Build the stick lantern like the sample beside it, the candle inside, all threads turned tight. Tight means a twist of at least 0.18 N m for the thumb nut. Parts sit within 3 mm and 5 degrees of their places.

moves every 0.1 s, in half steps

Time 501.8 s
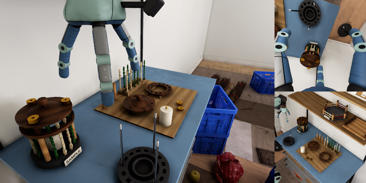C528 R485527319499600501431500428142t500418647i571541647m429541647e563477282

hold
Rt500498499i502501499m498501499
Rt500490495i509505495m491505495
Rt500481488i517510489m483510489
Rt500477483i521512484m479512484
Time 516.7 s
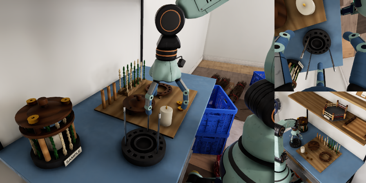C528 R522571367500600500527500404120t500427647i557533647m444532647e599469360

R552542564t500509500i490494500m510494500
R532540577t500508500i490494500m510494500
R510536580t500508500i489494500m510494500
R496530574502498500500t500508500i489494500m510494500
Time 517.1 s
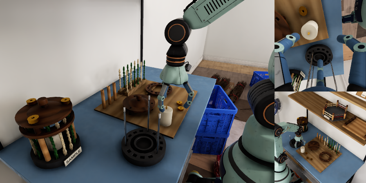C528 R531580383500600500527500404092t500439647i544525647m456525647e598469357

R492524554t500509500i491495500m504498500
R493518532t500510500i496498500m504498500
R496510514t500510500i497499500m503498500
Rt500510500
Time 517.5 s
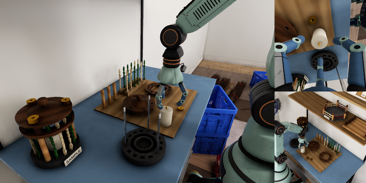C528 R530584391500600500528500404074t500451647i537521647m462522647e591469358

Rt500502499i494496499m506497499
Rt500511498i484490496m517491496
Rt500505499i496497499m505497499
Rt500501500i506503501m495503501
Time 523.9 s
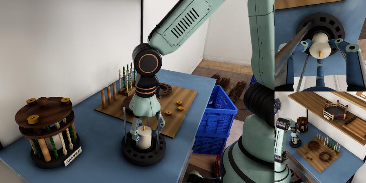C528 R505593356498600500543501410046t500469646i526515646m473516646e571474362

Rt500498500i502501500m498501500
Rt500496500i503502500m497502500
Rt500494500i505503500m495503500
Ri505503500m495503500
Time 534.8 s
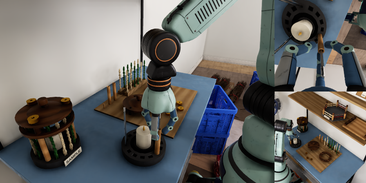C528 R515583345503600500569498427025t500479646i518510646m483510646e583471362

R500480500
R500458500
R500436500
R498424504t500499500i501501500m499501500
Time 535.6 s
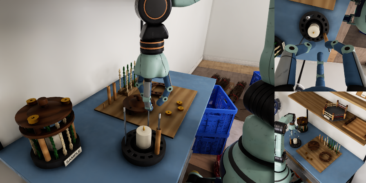C528 R509562355503600500566498425028t500478646i519511647m481511646e589470363

R445486586500506502500
R445492590502506502500
R443500592502506502500
R441508592502508502500
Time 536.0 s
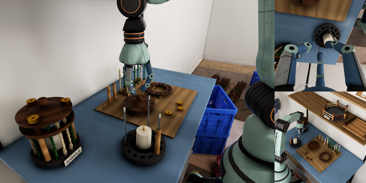C528 R497560375502600500563499422028t500478646i519511647m481511646e579472363

R443520590502508502500
R443528590502506502500
R445532588502506502500
R445532588502506502500
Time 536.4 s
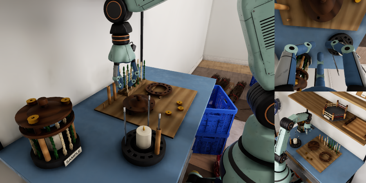C528 R485566394501600500559499419028t500478646i519511647m481511646e565477368

R445532586500506502500
R443534588500508502500
R445534586502508502500
R447532584502506502500
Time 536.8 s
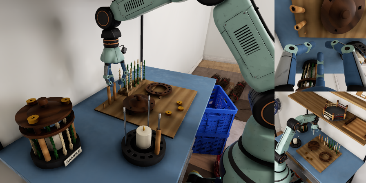C528 R473572414501600500554499416028t500478646i519511647m481511646e550487377

R450530578502504502500
R454528569502506502500
R468524551
R481518529
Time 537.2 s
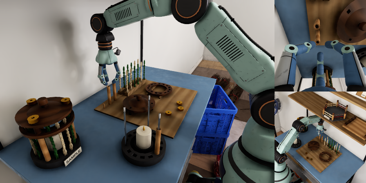C528 R465578427501600500552500414028t500478646i519511647m481511646e540499386

R492510512
hold
hold
hold
R498518498500502502500
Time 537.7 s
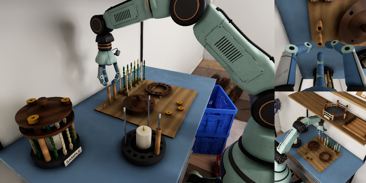C528 R464579428500600500552500414028t500478646i519511647m481511646e539500387

R498536498
R498540498500500502500
R500534498
R500520500
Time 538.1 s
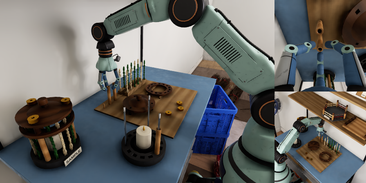C528 R464586428499600500551501414028t500478646i519511647m481511646e538501387

hold
R500500500
Rt500505500i495497500m505497500
Rt500503500i499499499m501499499
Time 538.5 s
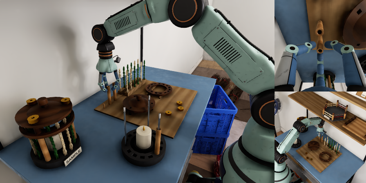C528 R464587428499600500551501414023t500481646i517510647m483510646e538501387

Rt500504498i494496497m506496497
Rt500504500i496498500m504498500
Rt500503501i498499501
Ri499499502
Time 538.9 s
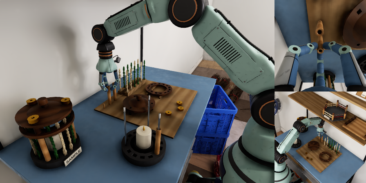C528 R464587428499600500551501414015t500485646i514508646m487508646e538501387

Rt500504501i497498501m503498501
Rt500502500i498499500m502499500
Rt500504498i495497497m505497497
Rt500508495i490494493m510494493
Rt500510494i487492491m513492492
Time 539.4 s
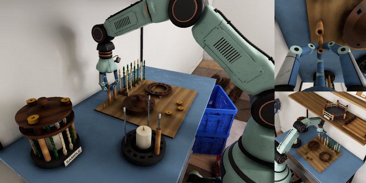C528 R464587428499600500551501414011t500487646i512507646m489507646e538501387

Ri488493493m511493493
hold
hold
R500480500m511494494
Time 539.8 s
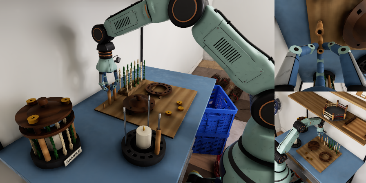C528 R464587428499600500551501414010t500487646i512507646m489506645e538501387

R502458500
R506444494
R514444488
R529460471500496500500
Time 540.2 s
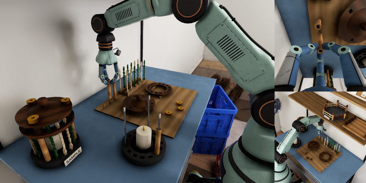C528 R465576426499600501551501414010t500487646i512507646m489506645e541497385

R547482455
R560494440500494498500
R566498428500492498500
R562490418500492498500
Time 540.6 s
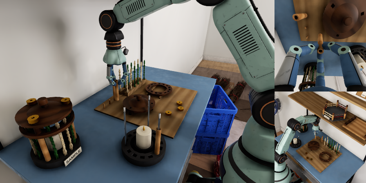C528 R477574414499600501555501417010t500487646i512507646m489506645e552486377

R551476412498492500500
R537460413498492500500
R523450413500494498500
R513446412500494498500
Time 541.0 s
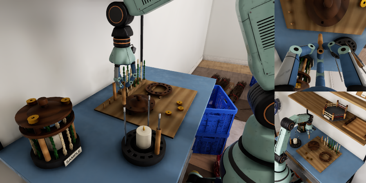C528 R486567395499600501560502420010t500487646i512507646m489506645e565477368

R511442410498494498500
R511442412498494498500
R509444414498492498500
R507442414498492498500
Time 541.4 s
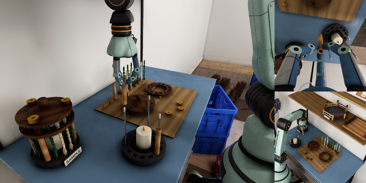C528 R488554375499600501564501423010t500487646i512507646m489506645e572474364

R509442414498494500500
R510448420498494500500
R508452430498494500500
R506468448
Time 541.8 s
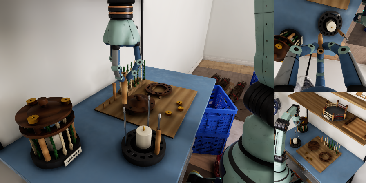C528 R490542357499600500567501426010t500487646i512507646m489506645e577472362

R503482466500498498500i489492494
R502492484
hold
R500500500498500500500
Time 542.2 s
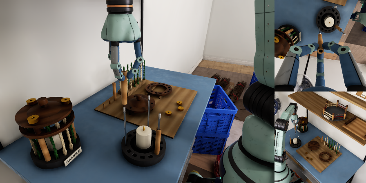C528 R490540353500600501568501427010t500487646i512507646m489507645e577472361

hold
R500502500
R498512502
R496520502500500498500
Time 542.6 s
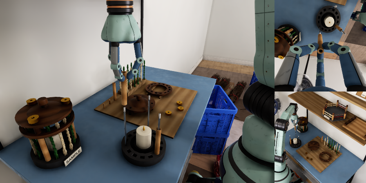C528 R490541353500600500568500427010t500487646i512507646m489507645e576472361

R496522500
R498522500
R500528500
R500538500
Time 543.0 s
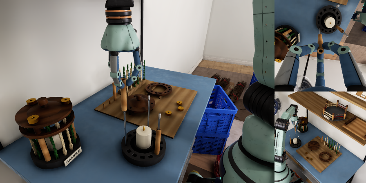C528 R490547353501600500568500427010t500487646i512507646m489507645e575473361

R500554500
R500568500
R500576500
R500576500
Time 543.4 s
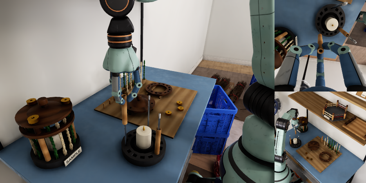C528 R490561353501600500568499427010t500487646i512507646m489507645e572474361

R500576500
R500574500
R500564500
R500554500
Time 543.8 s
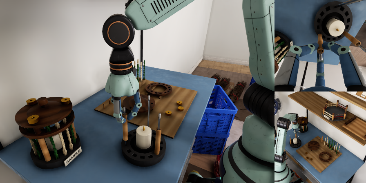C528 R490577353501600500568499427010t500487646i512507646m489507645e566476361

R500536500
R500524500
R500512500
Ri488493493
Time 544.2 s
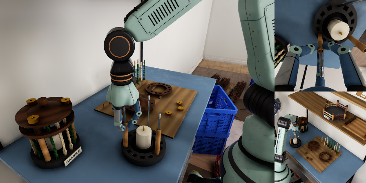C528 R490583353501600500568500427010t500487646i512507646m489507645e564477361

hold
hold
Rt500504498i494496497m506497497
Rt500501500i500499500m501500500
Rt500498500i502501500m498501500
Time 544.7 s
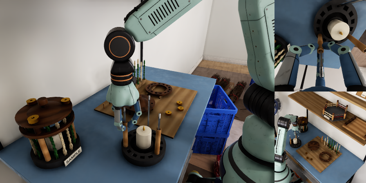C528 R490583353500600500568500427012t500486646i513507646m489507646e564477361

Rt500496500i503502500m496502500
Rt500496500i504502500m496502500
Rt500497500
Rt500497500i503502500m497501500
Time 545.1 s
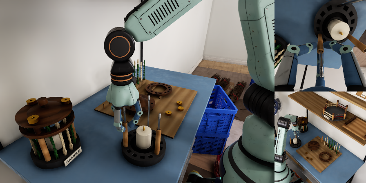C528 R490583353500600500568500427021t500482646i517509646m485509646e564477361

Rm498501500
R500488500m498501501
R500468500t500499500
R500442500
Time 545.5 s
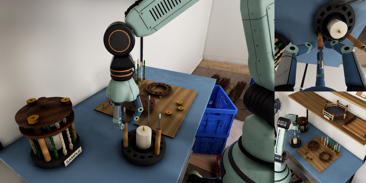C528 R490578353500600500568500427025t500480646i518510646m482510647e565476361

R500422500m499500500
R500416500t500498500i501501500m499501500
R500428502
R498452512
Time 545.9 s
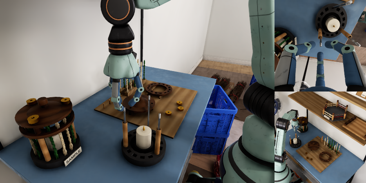C528 R490561353500600500568500427028t500478646i519511646m482511647e572474361

R493480530
R486502554500504500500
R480516577500506500500
R477520591500506500500
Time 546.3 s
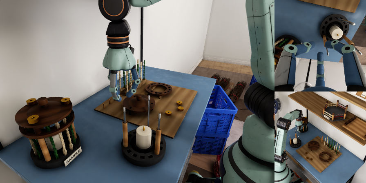C528 R486562367500600499566499425028t500478646i519511646m481511647e570474362

R475524599500508500500
R473524603502508502500
R473524603502508502500
R475524603502508500500
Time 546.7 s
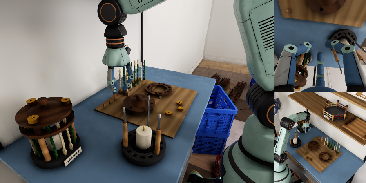C528 R481567389500600499561499421028t500478646i519511646m481511647e562478367

R475524603502508500500
R473524603502506502500
R473524603502506502500
R475522603502508500500
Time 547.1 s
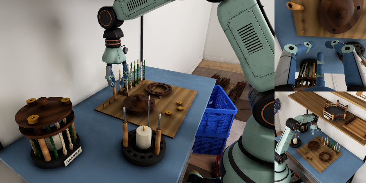C528 R476572412500600500557500418028t500478646i519511646m481511647e552485376

R475524603502508500500
R475524599502508502500
R477520587500506502500
R482518569500506502500
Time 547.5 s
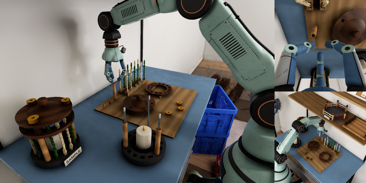C528 R471577433500600499553500415028t500478646i519511646m481511647e544496387

R487518548502504500500
R493512524
R498504508
hold
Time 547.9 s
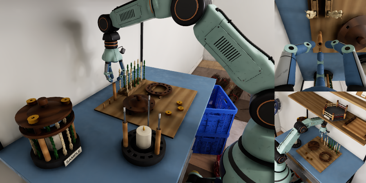C528 R470579438500600500551500414028t500478646i519511646m481511647e541501391

R500500500
hold
R500510498
R500528498
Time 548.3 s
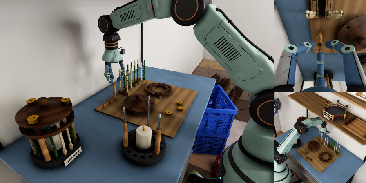C528 R470580438500600500552500414028t500478646i519511646m481511647e541500391

R498538500500500502500
R498538500
R500526500
R500512500
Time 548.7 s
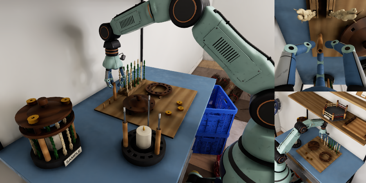C528 R469587438499600500552501414028t500478646i519511646m481511647e540502391

R500502500
hold
Rt500511501i490494500m509494500
hold
Rt500501500i498499499m503498499
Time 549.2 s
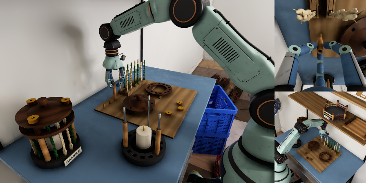C528 R469587438499600500552501414014t500486647i513508647m487508647e540502391

Rt500505497i493496496m508495496
Rt500509495i488493493m512493493
Rt500512495i486492493m515492492
hold
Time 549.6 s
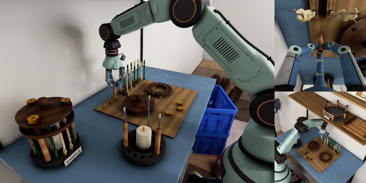C528 R469587438499600500552501414010t500486646i511507646m489506646e540502391

Rt500510495m513493493
hold
hold
R500486500
R500470500
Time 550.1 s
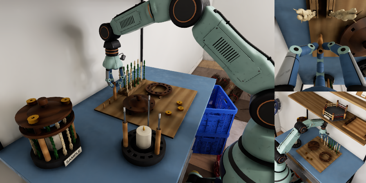C528 R469586438499600500552501414010t500487646i511507646m489506646e540502391

R500454500
R500448500
R500454500
R502466496
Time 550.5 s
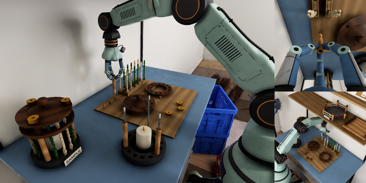C528 R469576438499600500551501414010t500487646i511507646m489506646e541500390

R512480484
R521492465500496498500
R534490443500494498500
R546486427500494500500
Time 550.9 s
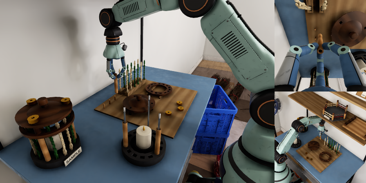C528 R474573430500600501554501416010t500487646i511507646m489506646e546493385

R552478418500494500500
R553472414500492500500i487492492
R552466418498492500500
R552460418498492498500
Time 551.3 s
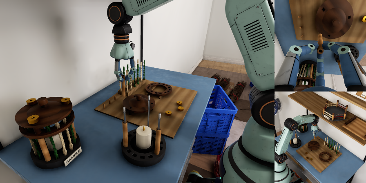C528 R485567412499600501558501419010t500487646i511507646m489506646e560480374

R550454420498492498500
R550450422498492498500
R548448425500494498500
R548444425500494498500
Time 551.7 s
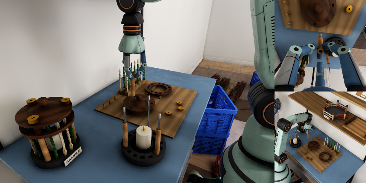C528 R496557395499600501563501422010t500487646i511507646m489506646e575473365

R546444425498494500500
R546444425498492500500
R544448431498492498500
R538454439498494498500
